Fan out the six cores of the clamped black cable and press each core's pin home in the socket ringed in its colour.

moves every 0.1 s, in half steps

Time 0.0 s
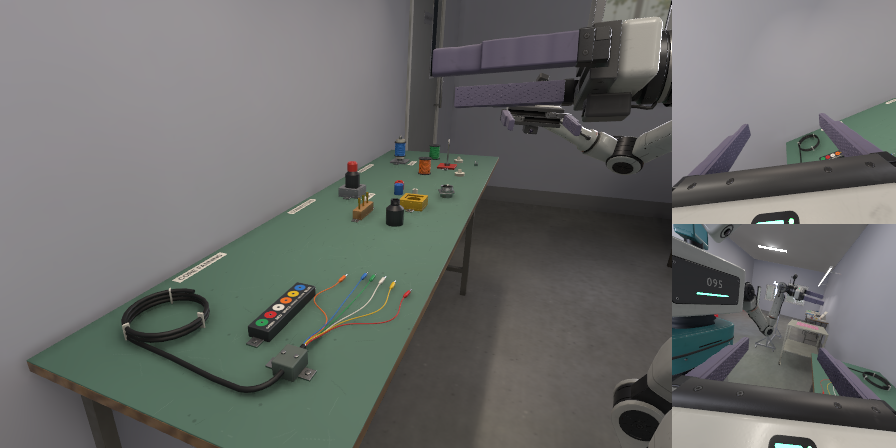C521 R619539492476507403403493523128e701566540 L534508372408507539539530587128e609577341

hold
B505500500
B516500500
B531500501
B545500501
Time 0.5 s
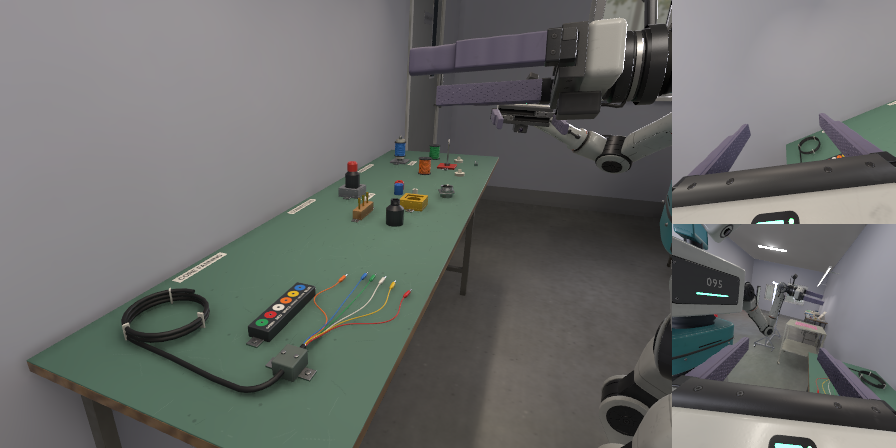C521 R611539497476507403403493523128e695566544 L527508377408507539539530587128e603577345

B554500501
B556500501
B553500501
B545500500
B533500500
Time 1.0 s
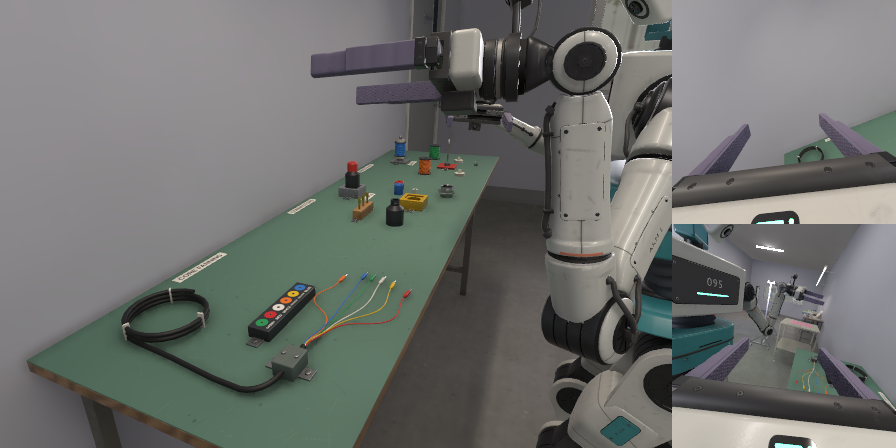C521 R587539513477507403403493523128e671566559 L502509393408507539539530587128e580577361

B517500500
hold
hold
hold
hold
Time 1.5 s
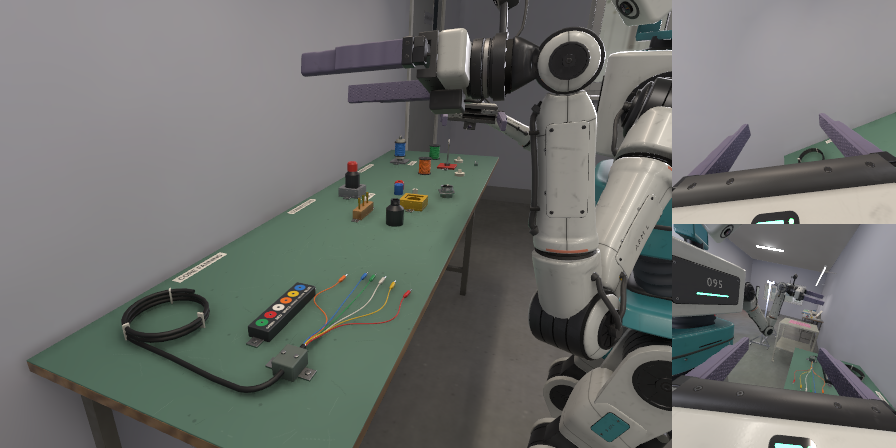C521 R585539514476507403403493523128e667566562 L501508393408507539539530587128e576577363

hold
hold
L503522514498506498487
L506548529495512495474
L510572545490520492500
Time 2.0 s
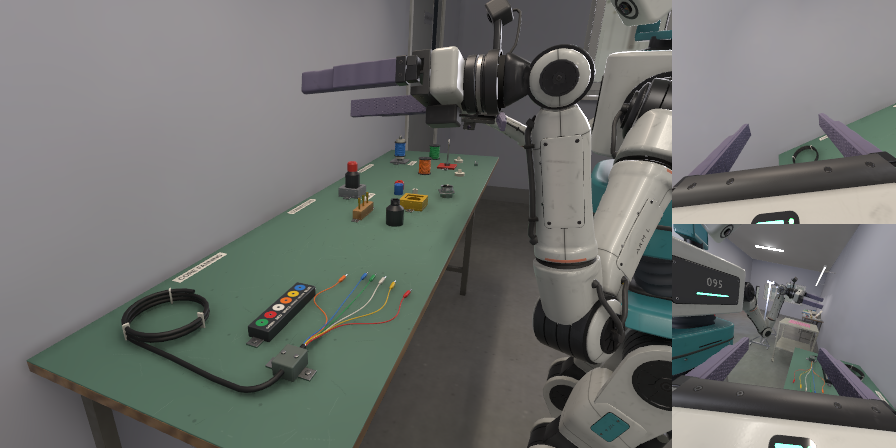C521 R585539514476507403403493523128e667566562 L502515398411510544545531584116e579580365

L513590557488524490462
L513598559488526488500
L513598561488528488488
L513598561488530488500e539524515
L513598559487530486487e532518510
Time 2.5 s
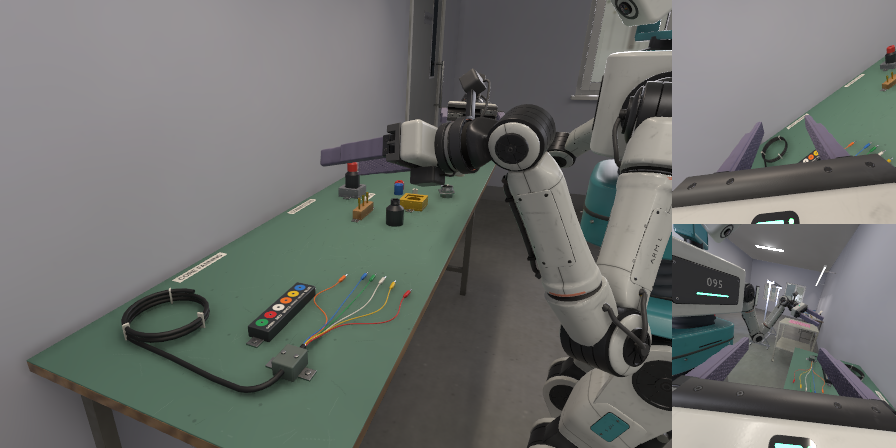C521 R585539514476507403403493523128e667566562 L506542414427525564568534565067e592589369

L513596559487532486500e525510501
L515594558487532486487e516504497
L515592556485532486500e507500495
L514590554485532486487e497494493
L514586550485534486500e486492492
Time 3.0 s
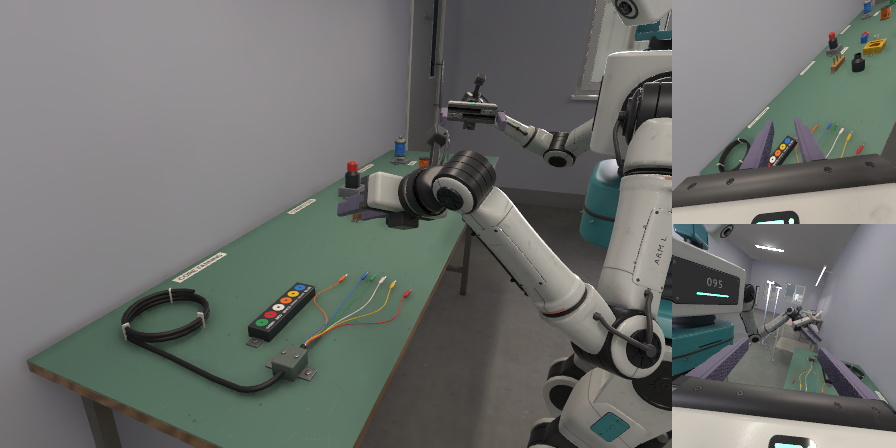C521 R585539514476507403403493523128e667566562 L509568430454542578588530536038e596590369

L513582548485534486487e477488494
L512576544485532486500e469486496
L512572543485532486488
L512566541485532486500
L511562537485532486500
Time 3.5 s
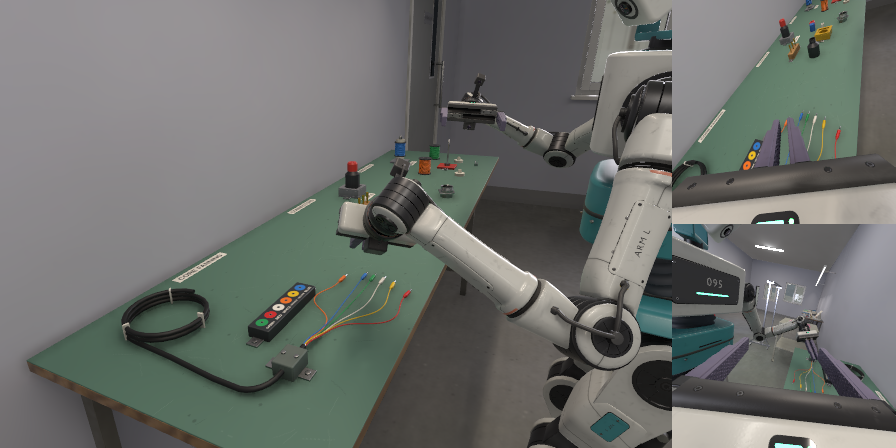C521 R585539514476507403403493523128e667566562 L513588442486557581598521502013e587586368

L511558535485530486500
L510556533485532486500e450482524
L509552529485532486500
L509546527485532486500
L511542524486532488500
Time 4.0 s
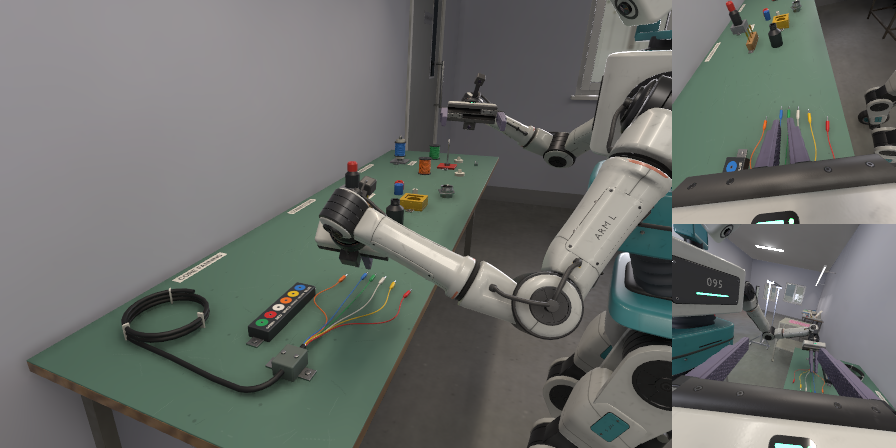C521 R585539514476507403403493523128e667566562 L516602451518568571595507470013e572580375

L508538521486530488500
L507532517490518492500
L507524513495508497500
hold
L500502502
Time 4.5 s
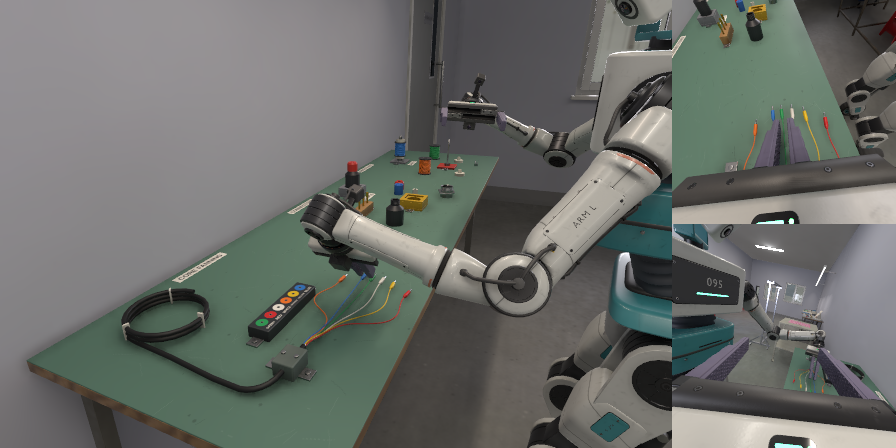C521 R585539514476507403403493523128e667566562 L518609454530571564591500458013e565577381

hold
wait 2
L505510517
L511520537
L514526542
L511526537500498500500e512516522
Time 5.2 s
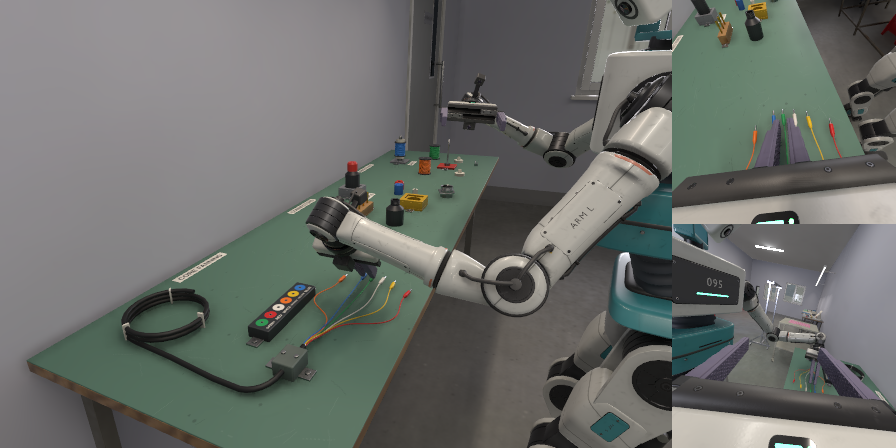C521 R585539514476507403403493523128e667566562 L519612460530571564591500458013e566578384

L509524527
L507520517
L504514509
L501508504
hold
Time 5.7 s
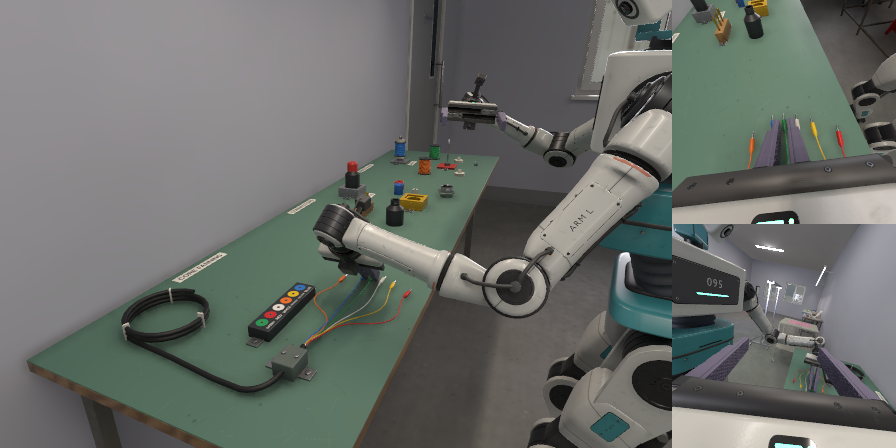C521 R585539514476507403403493523128e667566562 L521616464529571564591500459012e567580387

L500506502500500500500
L500504502500500500487
hold
hold
hold
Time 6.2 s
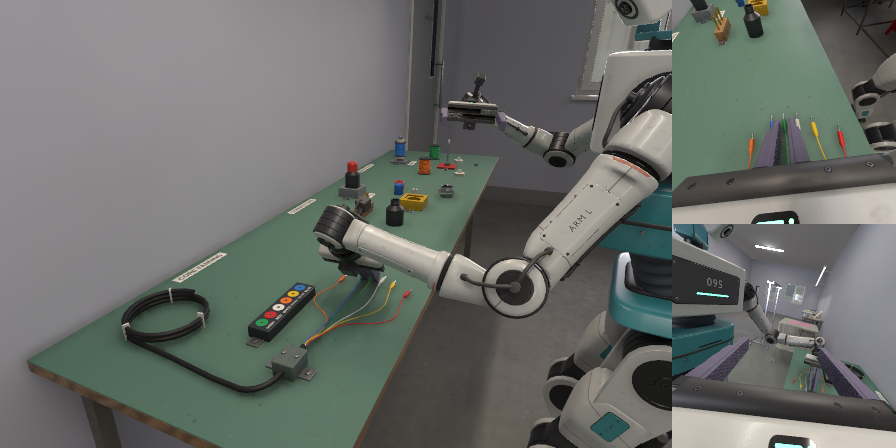C521 R585539514476507403403493523128e667566562 L521617465529571564591500459013e567581387

hold
hold
hold
hold
L497488496496502503500
L495474493493502507500
